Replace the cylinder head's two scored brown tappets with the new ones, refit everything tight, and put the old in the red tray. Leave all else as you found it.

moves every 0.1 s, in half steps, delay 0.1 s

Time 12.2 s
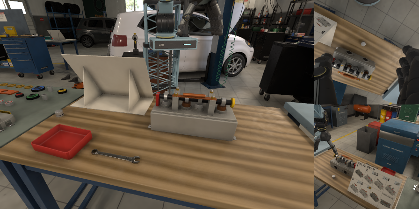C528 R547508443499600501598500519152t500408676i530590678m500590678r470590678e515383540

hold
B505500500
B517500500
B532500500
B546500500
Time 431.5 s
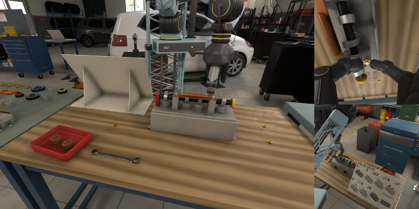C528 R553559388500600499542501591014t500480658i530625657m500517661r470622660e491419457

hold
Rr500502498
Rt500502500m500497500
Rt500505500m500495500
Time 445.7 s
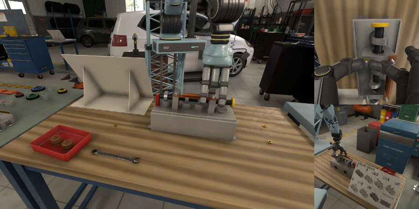C528 R552560388501600500473500404006t500484658i530595676m500513660r470595676e532406465

R500502500500498500500t500501500m500499500
R500502500500492500500t500499500m500501500
R500502500500482500500
R500502500501452502500t500498500m500502500
R500500500501424502500t500498500m500502500
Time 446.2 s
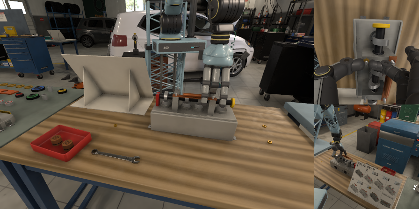C528 R552560388501600500479500402007t500484658i530595676m500514660r470595676e531406465

R500500500500408500500t500497500m500503500
R498498501499404498500t500498500e447508490
R498498501500404500500i500512493m500501500r500512494
R500500500500406500500i500517491r500517491
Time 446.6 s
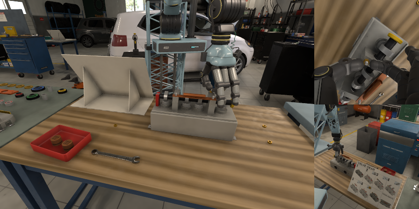C528 R553560388500600501538500407012t500481658i530595676m500517660r470595676e523407463

R502500499500406500500i500523486r500517490
R500500500500404500500i500516489r500516489
R497500500498404501500i500510492r500513490
R500500500498406501500i500505496r500510492
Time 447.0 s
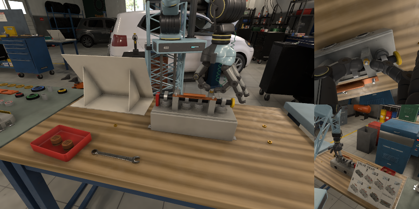C528 R553560388500600501588501452013t500481658i530618663m500517660r470614665e514410461

R501500502500406500500i500505496
R501500502500406500500i500505496e448520489
R497500500500406500500r500501499
R500500500500404500500
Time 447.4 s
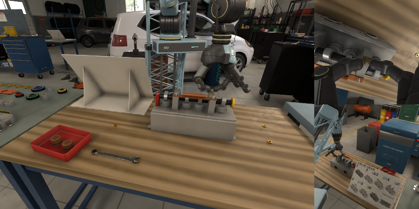C528 R553560388499600501599501510013t500481658i530622659m500517660r470624658e505413459

R500500500500404500500
R500500500500406500500
R500500500500406500500
R500500500499412498500
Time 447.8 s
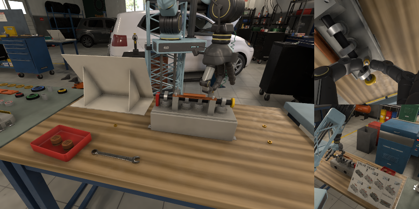C528 R552560388499600500564500577013t500481658i530625657m500517660r470624657e496417457

R500500500499444498500
R500500500500478500500
hold
hold
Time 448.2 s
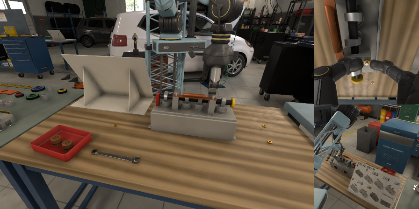C528 R552560388499600500527500596013t500481658i530625657m500517660r470624657e490421456

Rt500502500m500499500
Rt500505500m500496500
R500500500500502500500t500503499i500498501m500495498r500498501
R500500500500504500500t500501500i500500499m500499500r500501500
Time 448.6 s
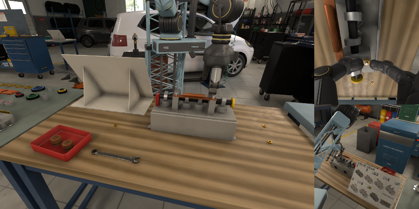C528 R553560388499600500527500596010t500482658i530625657m500516660r470624657e490421456

R500500500500506500500i500501499m500499500r500501499
R500500500500514500500t500504498i500498502m500492497r500497503
R500500500500544500500t500508495i500495504m500486492r500493506
R500500500500576500500t500509495i500493506m500485492r500493506e531480508
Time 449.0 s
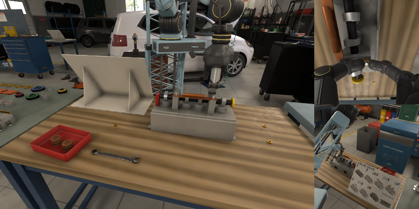C528 R553560388499600500532500595006t500484658i530624657m500514659r470624658e491420456

R500500500500594500500t500505497i500492506m500490495r500492506
R499500498500596500500t500504497i500492506m500492496r500492506
R499500498500596500500i500492506m500493496r500492505
R499500498500596500500t500504498i500492505r500492505
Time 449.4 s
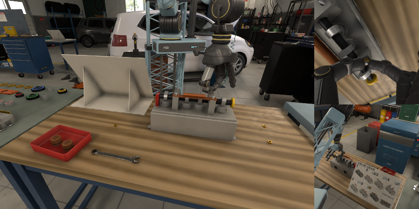C528 R553560388499600500575500567006t500484658i530616664m500513660r470615664e499416458

R499500498502596499500i500492505r500492505
R499500498502594499500i500492505r500492505
R499500498500594500500i500492505r500492505e538486507
R499500498501596502500i500491504r500492504
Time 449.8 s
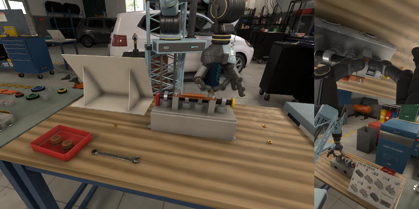C528 R553560388500600501600500496006t500484657i530605671m500513659r470604672e508412460

R497500500502596499500
R498500501502596499500t500503498i500495502
R498500501500596500500m500493497r500497501
R500502500501594502500
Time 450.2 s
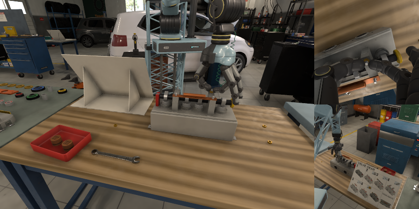C528 R553560388501600501574500433006t500484657i530596675m500514660r470597675e516409462

R498502501500594500500
R498502501500596500500
R498502501500596500500
R498502501502588499500
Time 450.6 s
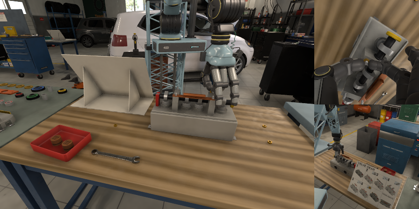C528 R553560388501600500515500401006t500484657i530595676m500513659r470594676e526407464

R498500501502556499500
R498500501500522500500
hold
Rm500494497
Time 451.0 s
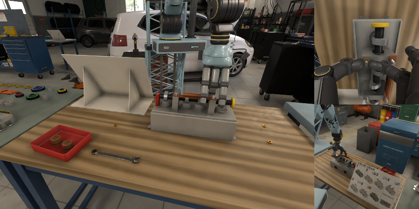C528 R552560388502600500473501404006t500484658i530595676m500513659r470594676e531406465

Rt500503499m500495498
Rt500501499m500498499
R500502500500496500500t500499500m500501500
R500502500500492500500
R500500500500482500500t500498500m500502500
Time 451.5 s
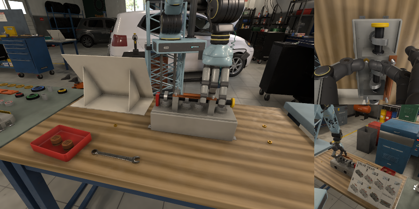C528 R552560388501600500473500404006t500484657i530595676m500513659r470594676e531406465

R501500502500454500500t500498500
R500500500500424500500t500498500i500504498m500502500r500504498e458506491
R499500498500408500500i500514493m500502500r500514493
R499500498498404501500
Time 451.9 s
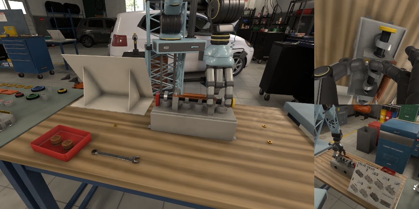C528 R553560388501600501504501400010t500482658i530596675m500515659r470595676e527407464

R501498502498404501500i500514492r500515491
R501498502500404500500i500514491r500514490
R498500501500404500500i500513491r500513490
R499502498500406500500i500509493r500510492
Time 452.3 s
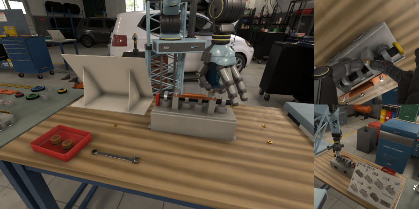C528 R553560388500600501567500426012t500481657i530614666m500516660r470613666e518408462

R500500500500406500500i500505495r500506495
R500498500500406500500r500504497e451518489
R500500500500404500500i500503497
R500500500498406501500
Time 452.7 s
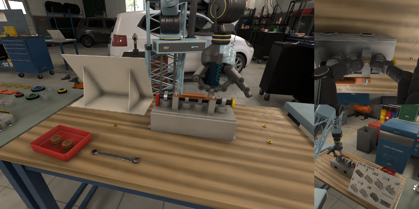C528 R553560388500600501599501485012t500481657i530621661m500517660r470623658e509411460

R500500500498406501500i500505496
R501500502500406500500i500505496
R500500500500404500500i500503497
R500500500500404500500
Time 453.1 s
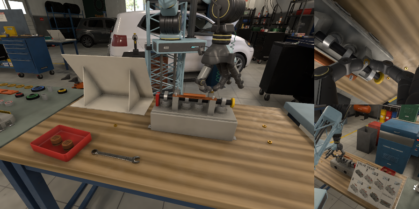C528 R553560388499600501586501550012t500481657i530624658m500517660r470625657e501415458

R500500503500406500500e450528490
R500500500499412498500i500503497
R499502498499444498500
R502500499500478500500
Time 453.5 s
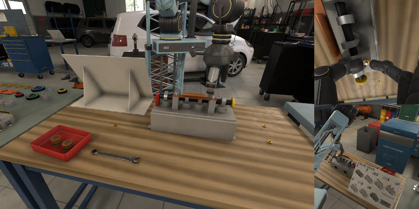C528 R552560388499600500536500593012t500481657i530622660m500517660r470625657e491420456

hold
hold
Rt500501500i500503497m500499500
R498500501500502500500
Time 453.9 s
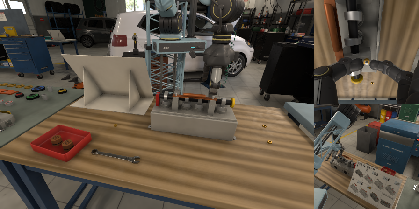C528 R553560388499600500527500596012t500481657i530622659m500517660r470625657e490421456

Rt500503499i500502499m500495498r500498502
R500500500500504500500t500501501i500503497m500499501r500501500
R500500500500506500500m500500501
R500500500500514500500t500504498i500498501m500493497r500498501
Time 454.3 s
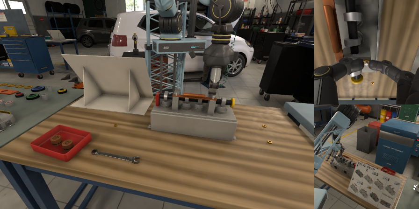C528 R552560388499600500528500596008t500483657i530623659m500514659r470624657e490421456

R500500500500544500500t500509495i500493506m500485492r500494505
R500500500500576500500t500510494i500492506m500484491r500491507
R502500499500594500500t500508496i500492506m500487493r500492506
R500500497500596500500t500506497i500492506m500490495r500494504
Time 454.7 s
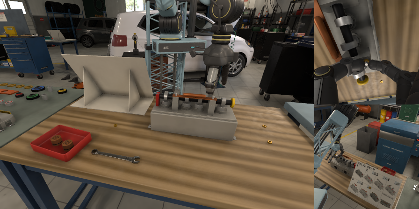C528 R552560388499600500555500584006t500484657i530618662m500513659r470615665e494418457

R499500498500596500500t500505497i500492505m500491495r500498501
R499500498502596499500i500492505m500491496r500501500e538482507
R499500498502596499500t500504498i500492505m500492496
R499500498500596500500i500492505
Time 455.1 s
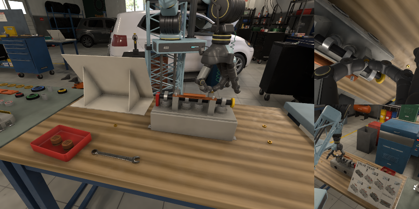C528 R553560388499600501596501529006t500484657i530608669m500514660r470605672e503414459

R499500498500596500500i500492504m500493496r500499500
R499500498500596500500i500492504r500497502
R499502498502594499500i500494503r500496502e535490507
R499502498502594499500t500503498i500496502m500493497r500496502
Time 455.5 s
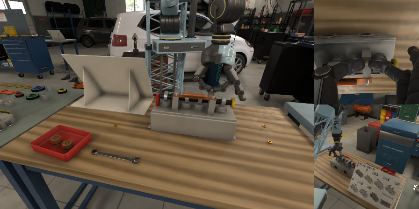C528 R553560388500600501592500462006t500485657i530598674m500514660r470606671e512410461

R497502500502596499500
R497502500501596502500r500497502
R498502501501596502500r500496502
R498502501500594500500
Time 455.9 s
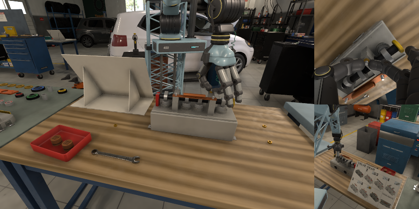C528 R552560388501600501547500412006t500484657i530595676m500513660r470602673e521408462

R498502501500594500500r500499500
R498502501500588500500r500499500
R500502500500558500500r500498501
hold
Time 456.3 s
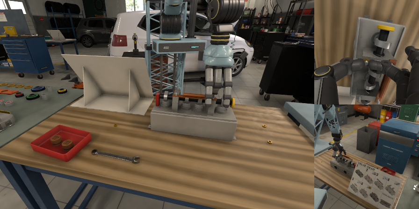C528 R552560388501600500483500402006t500484658i530595676m500513660r470598675e530406465

Rm500494497r500497501
hold
Rt500503499m500496498r500499500
Rt500501499m500498499r500502500
R500500500500498500500t500499500m500501500
R500500500500492500500r500501500
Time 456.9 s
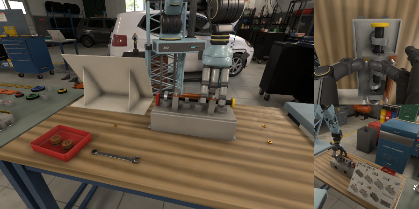C528 R552560388501600500473500404006t500484658i530595676m500513660r470595676e531406465

R500500500500482500500t500499500m500502500
R501500502500452500500t500498500
R500500500500424500500t500498500i500508496m500503500r500508495e457506490
R498500501500408500500i500519490r500515491
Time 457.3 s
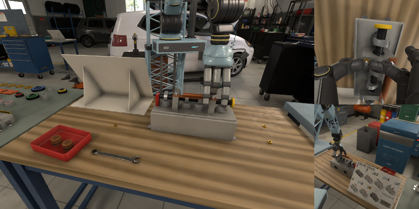C528 R553560388501600500489500401009t500483658i530595676m500514660r470597676e529406465

R497500500500404500500i500519489r500516491
R500498500500404500500i500515490r500516489
R502498499498404501500i500510492r500512490
R500500500500406500500i500509493r500509492
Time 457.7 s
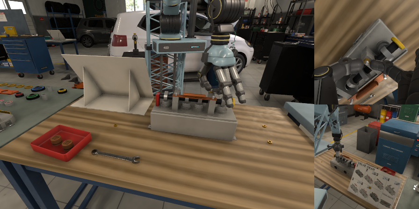C528 R552560388501600501546500411012t500481657i530613667m500517660r470612667e520408462

R501502502500406500500i500506495r500506495
R500500500500406500500i500504496r500504497
R500500500498404501500i500502498
R500500500500404500500e451518489
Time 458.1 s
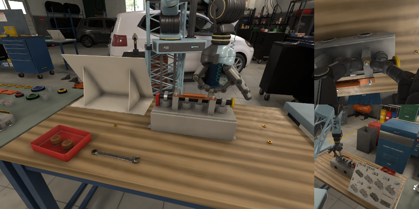C528 R552560388500600501595501468012t500481657i530623658m500517660r470624657e511411460

R498500501500406500500
R497500500500406500500
R501500502500406500500
R503500500500406500500
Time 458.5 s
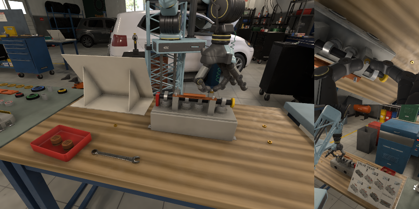C528 R552560388499600501596501527012t500481657i530625657m500517660r470624657e502414458

R500500500500406500500
R498500501498404501500e451528492
R500500500497410500500
R500502500499444498500
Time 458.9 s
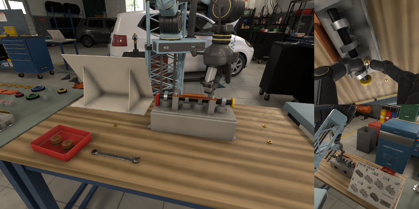C528 R552560388498600500550501586012t500481657i530625657m500517660r470624657e493419456

R500500500500480500500
R502500499500498500500
hold
hold
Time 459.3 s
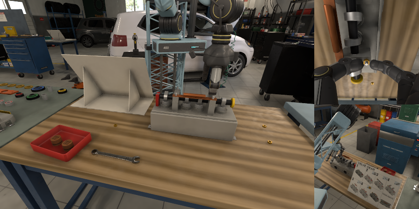C528 R553560388499600500527501596012t500481657i530625657m500517660r470624657e489421456

R498500501t500501500m500499500
R501500502500502500500t500504500m500496500
Rt500503499i500498502m500495498r500498501
R500500500500502500500t500500501i500500501m500500501r500501500
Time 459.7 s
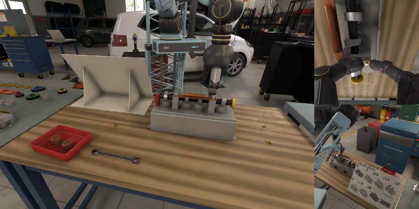C528 R552560388499600500527501596010t500482657i530625657m500516660r470624657e489421456

R500500500500506500500t500499500m500500501r500501499
R500500500500516500500t500504498i500498501m500493497r500498502
R500500500500546500500t500508495i500495505m500486492r500494505
R500500500502576499500t500508496i500493506r500493506
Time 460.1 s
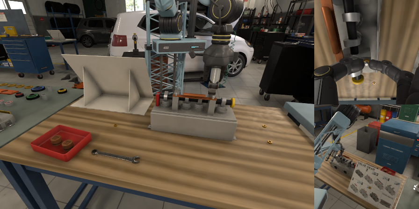C528 R552560388499600500530501595008t500483658i530624658m500514660r470624657e490421456

R500500500502592499500t500505498i500492506m500490495r500492506
R499500498502596499500i500492506m500491495r500492506
R499500498501596502500i500493505r500492506
R499500498501596502500t500504498i500493504m500492496r500492505
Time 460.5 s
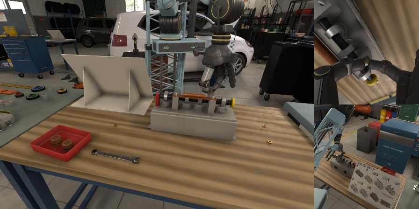C528 R552560388499600500575500567006t500484657i530614666m500514660r470616664e498416458

R499500498500594500500i500495503r500492505
R499500498500594500500t500503498i500495503r500492505e536484508
R499500498502596499500i500494503m500493496r500492505
R497500500502596499500r500491504
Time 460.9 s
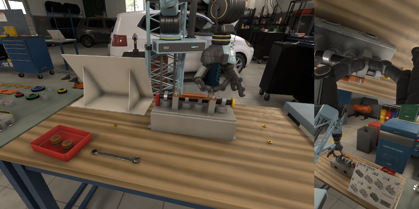C528 R553560388500600501600501496006t500485657i530606671m500514660r470605671e507412459

R497500500500596500500i500496502r500494503
R498502501500594500500i500495502r500496502
R498502501500594500500r500497501
R498502501502596499500i500496502
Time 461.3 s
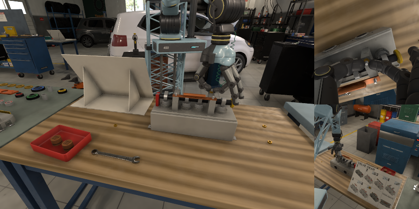C528 R553560388501600501574500433006t500484657i530600674m500514660r470597675e516409461

R498502501502596499500i500497501m500492496
R498502501500596500500
R498502501501594502500t500504498
R498502501501588502500
